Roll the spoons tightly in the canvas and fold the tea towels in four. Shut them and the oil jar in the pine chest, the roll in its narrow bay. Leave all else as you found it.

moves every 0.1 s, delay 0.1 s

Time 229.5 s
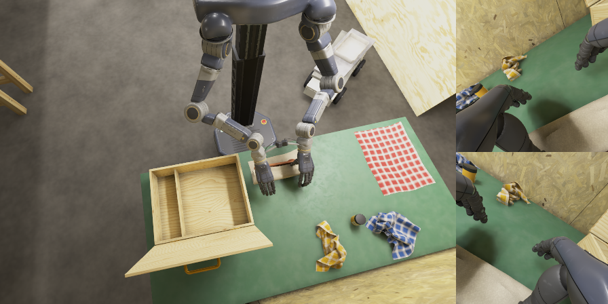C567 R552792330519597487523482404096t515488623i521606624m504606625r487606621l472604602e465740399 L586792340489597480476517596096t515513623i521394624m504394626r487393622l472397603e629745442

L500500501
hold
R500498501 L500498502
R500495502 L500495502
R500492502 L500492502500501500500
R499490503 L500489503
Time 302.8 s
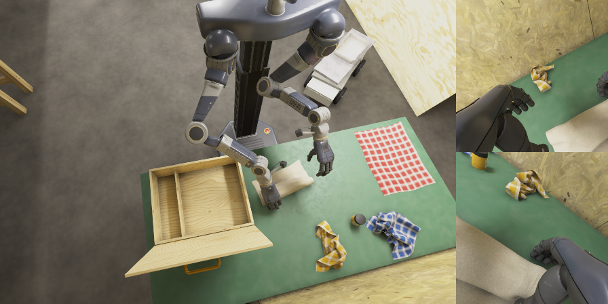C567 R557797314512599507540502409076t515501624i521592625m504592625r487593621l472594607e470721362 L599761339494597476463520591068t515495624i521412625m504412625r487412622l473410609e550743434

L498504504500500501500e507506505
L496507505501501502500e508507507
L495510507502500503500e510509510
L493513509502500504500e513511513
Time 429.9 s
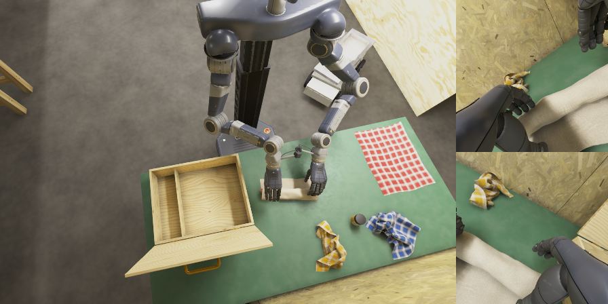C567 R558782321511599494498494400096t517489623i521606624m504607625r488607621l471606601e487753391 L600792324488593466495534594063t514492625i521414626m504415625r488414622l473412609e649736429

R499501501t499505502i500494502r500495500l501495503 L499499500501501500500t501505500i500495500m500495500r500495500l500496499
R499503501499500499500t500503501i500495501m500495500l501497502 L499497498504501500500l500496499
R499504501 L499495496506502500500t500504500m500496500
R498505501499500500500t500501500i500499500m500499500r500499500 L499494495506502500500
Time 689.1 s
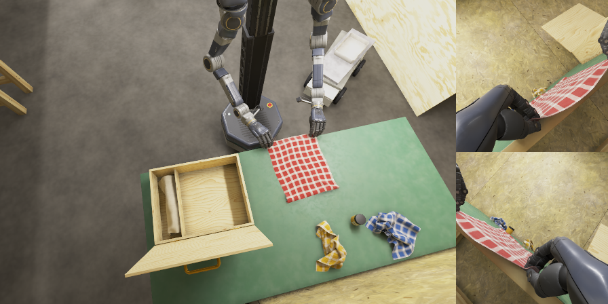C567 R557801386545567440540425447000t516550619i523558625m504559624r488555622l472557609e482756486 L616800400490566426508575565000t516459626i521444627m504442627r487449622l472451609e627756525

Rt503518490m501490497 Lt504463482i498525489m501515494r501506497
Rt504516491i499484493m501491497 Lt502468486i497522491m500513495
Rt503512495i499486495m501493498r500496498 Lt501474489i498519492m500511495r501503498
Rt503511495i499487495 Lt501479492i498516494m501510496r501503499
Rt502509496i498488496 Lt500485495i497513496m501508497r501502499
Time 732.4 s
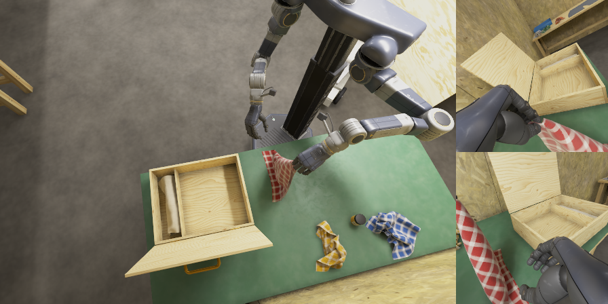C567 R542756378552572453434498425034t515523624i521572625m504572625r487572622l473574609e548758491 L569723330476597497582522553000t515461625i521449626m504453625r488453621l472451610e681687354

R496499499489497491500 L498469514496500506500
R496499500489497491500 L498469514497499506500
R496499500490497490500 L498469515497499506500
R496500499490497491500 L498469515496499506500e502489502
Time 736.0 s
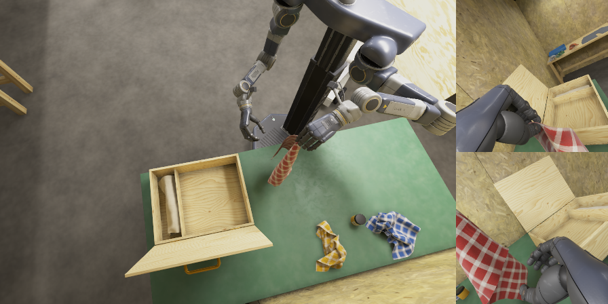C567 R538754376571537441439491421034t515523624i521572625m504572625r487572622l473574609e553760493 L566696341459590485575542551000t515461625i521449626m504453625r488453621l472451610e683681356

hold
hold
hold
hold
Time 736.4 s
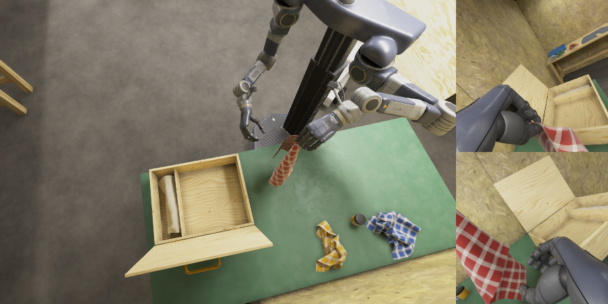C567 R538754376571537441439491421034t515523624i521572625m504572625r487572622l473574609e553760493 L566696341459590485575542551000t515461625i521449626m504453625r488453621l472451610e683681356

hold
hold
hold
hold
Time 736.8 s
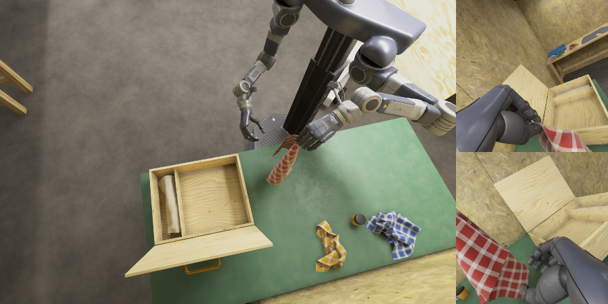C567 R538754376571537441439491421034t515523624i521572625m504572625r487572622l473574609e553760493 L566696341459590485575542551000t515461625i521449626m504453625r488453621l472451610e683681356

hold
hold
hold
hold
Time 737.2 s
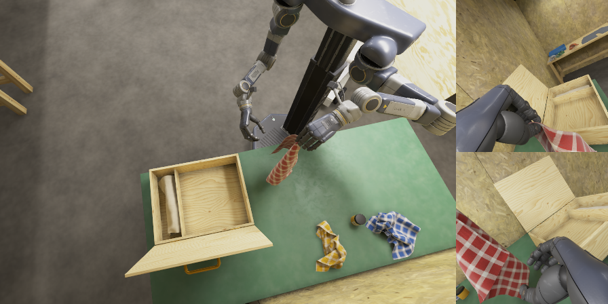C567 R538754376571537441439491421034t515523624i521572625m504572625r487572622l473574609e553760493 L566696341459590485575542551000t515461625i521449626m504453625r488453621l472451610e683681356

hold
hold
hold
hold
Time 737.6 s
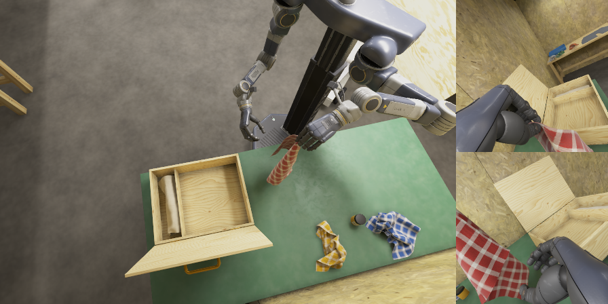C567 R538754376571537441439491421034t515523624i521572625m504572625r487572622l473574609e553760493 L566696341459590485575542551000t515461625i521449626m504453625r488453621l472451610e683681356

hold
hold
hold
hold
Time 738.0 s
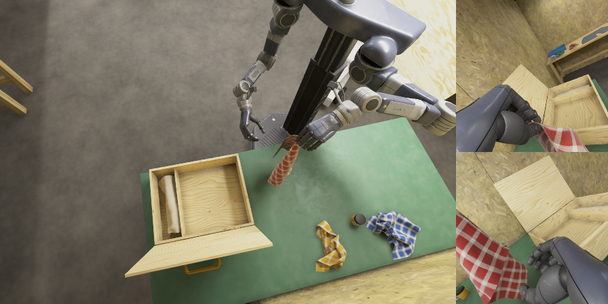C567 R538754376571537441439491421034t515523624i521572625m504572625r487572622l473574609e553760493 L566696341459590485575542551000t515461625i521449626m504453625r488453621l472451610e683681356

hold
hold
hold
hold
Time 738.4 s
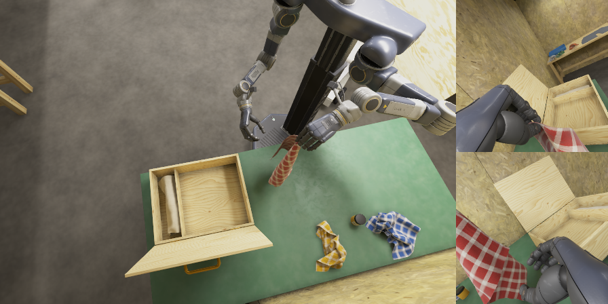C567 R538754376571537441439491421034t515523624i521572625m504572625r487572622l473574609e553760493 L566696341459590485575542551000t515461625i521449626m504453625r488453621l472451610e683681356

hold
hold
hold
hold
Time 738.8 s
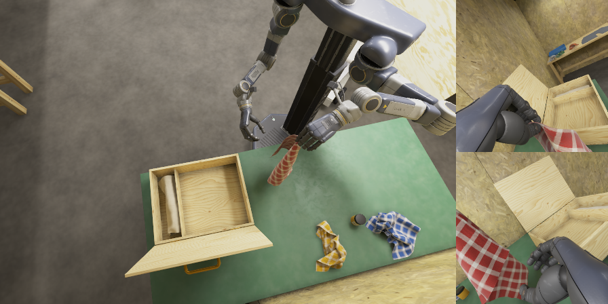C567 R538754376571537441439491421034t515523624i521572625m504572625r487572622l473574609e553760493 L566696341459590485575542551000t515461625i521449626m504453625r488453621l472451610e683681356

hold
hold
hold
hold
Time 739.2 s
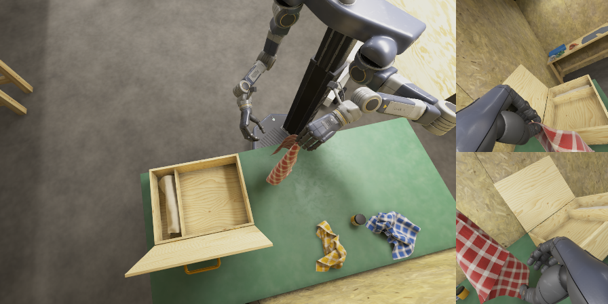C567 R538754376571537441439491421034t515523624i521572625m504572625r487572622l473574609e553760493 L566696341459590485575542551000t515461625i521449626m504453625r488453621l472451610e683681356

hold
R500498499500499500500 L500499501500503499500
R501497496500497500500 L500499500500506499500
R503496494501496500500 L500499498500509499500
R504494492501495500500 L499499497500511499500e501506500
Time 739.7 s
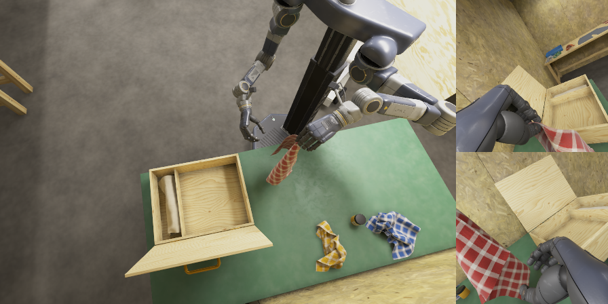C567 R539753375573537442441492420034t515523624i521572625m504572625r487572622l473574609e550759493 L566696340460591487578541548000t515461625i521449626m504453625r488453621l472451610e683681356

R504493491501495500500 L499499497500512499500
R504494491501494500500 L499499497500513499500
R504494491501494500500 L499499497500513499500
R503493490501495501500 L499499497499512498500
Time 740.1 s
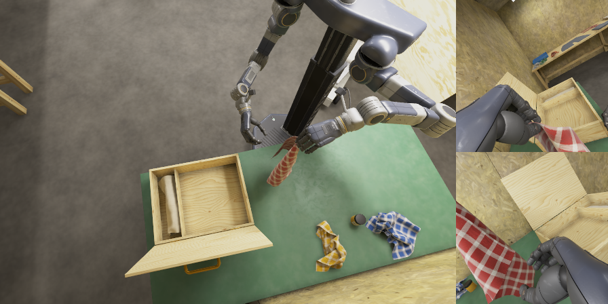C567 R541751371577538449447493415034t515523624i521572625m504572625r487572622l473574609e541756490 L565696339459591495585540533000t515461625i521449626m504453625r488453621l472451610e682686355

R503494491501495501500 L499500497499512498500
R504493491501495500500 L499499497500513499500
R504493491501495500500 L499499497500513499500
R504493491501494500500 L499499497500512498500
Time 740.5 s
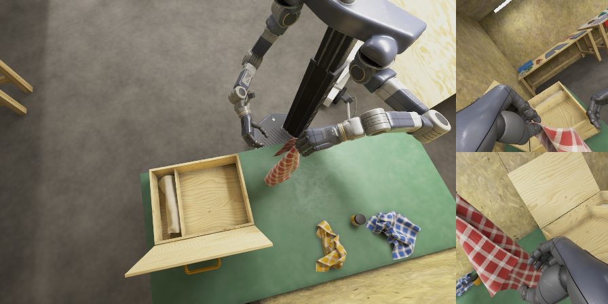C567 R542749366581540456455494411034t515523624i521572625m504572625r487572622l473574609e532753485 L565696337461592502591538516000t515461625i521450626m504453625r488453621l472451610e678691352

R504493491501494500500 L499499498500512498500t503476490
R504494491501495500500 L499499498500513498500e487501492
R504494491501495500500 L499499497500513499500
R504493491501495500500 L499499497500512499500
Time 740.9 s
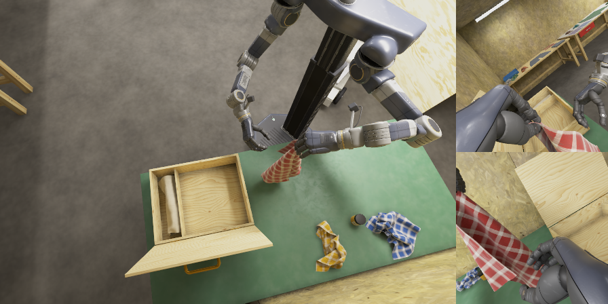C567 R544746362584541464462496407034t515523624i521572625m504572625r487572622l473574609e526749479 L564696335465593509593536499000t515461625i521450626m504453625r488453621l472451610e672693349

R503493491501495501500 L498499497500512498500
R504493491501494501500 L498499497500513498500
R504494491501494500500 L498499497499513498500
R504494491501495500500 L499499498499512498500
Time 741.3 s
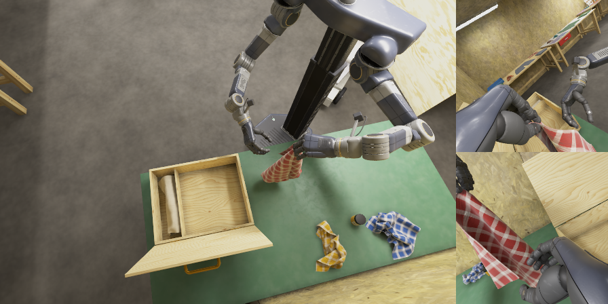C567 R546744357586542472470498404034t515523624i521572625m504572625r487572622l473574609e521744472 L564696333469594516592534481000t514461625i521450626m504453625r488453621l472451610e665694345

R504493491501495500500e491487484 L499499498500512498500
R504493492501495500500e491486484 L499499498500512499500
R503495494501496500500 L499499498500510499500
R502496496500497500500 L499499499500507499500
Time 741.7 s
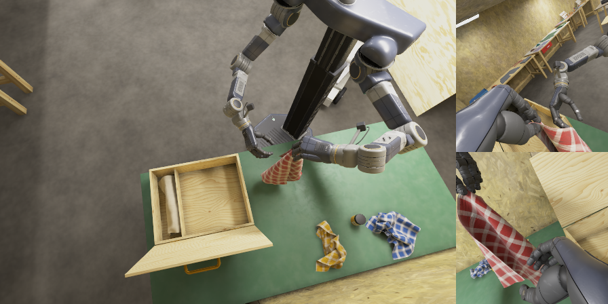C567 R548741353589542481479500402034t515523624i521572625m504572625r487572622l473574609e517738463 L563696331475594521587532462000t514460625i521450626m504453625r488453621l472451610e656692342

R501497498
hold
R501499502
hold
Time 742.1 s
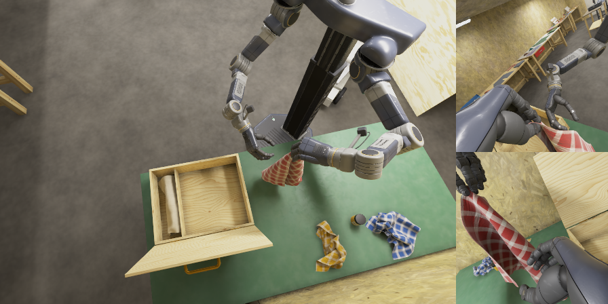C567 R548740351589542483481500402034t515523624i521572625m504572625r487572622l473574609e517737462 L563696331477595523586531459000t514460625i521450626m504453625r488453621l472451610e654691341

hold
hold
R499500502
R499500502
